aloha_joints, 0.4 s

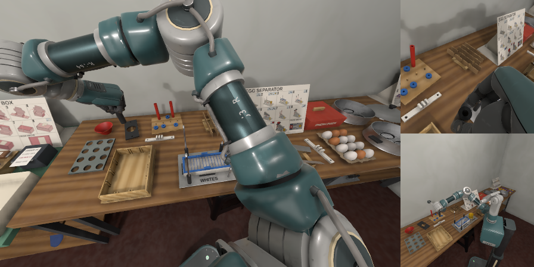R joints 123 8 -114 80 -88 107 -22, 596 -32 358, 35 -3 -94, -2 -100 3, 6, tips 16 31 124, 16 59 126, 7 45 63, -10 43 56, -22 42 51. Torso joints 742. Base. Head -35 45. Camera 124 -47 625, 58 -40 -71, -57 -82 0
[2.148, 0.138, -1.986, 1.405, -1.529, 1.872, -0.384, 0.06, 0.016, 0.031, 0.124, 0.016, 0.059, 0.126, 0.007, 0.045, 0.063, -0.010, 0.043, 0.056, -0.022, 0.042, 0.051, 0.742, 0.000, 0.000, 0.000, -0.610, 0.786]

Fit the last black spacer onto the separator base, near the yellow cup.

[2.147, 0.138, -1.987, 1.403, -1.530, 1.871, -0.386, 0.00, 0.017, 0.049, 0.118, 0.019, 0.040, 0.119, 0.006, 0.045, 0.063, -0.011, 0.043, 0.056, -0.021, 0.042, 0.051, 0.742, -0.095, -0.070, -0.067, -0.610, 0.786]
